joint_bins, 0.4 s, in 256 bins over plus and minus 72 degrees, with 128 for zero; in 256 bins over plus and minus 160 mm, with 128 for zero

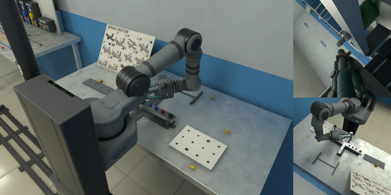R joints 0 15 63 112 -2 102 -116, 327 119 142, -70 70 -18, 9 -16 -98, 18. Torso joints 797. Base. Camera -276 -479 777, 61 51 -61, 64 -77 -1

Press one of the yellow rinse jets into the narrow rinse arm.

129 128 136 126 128 130 118 17 128 128 128 128
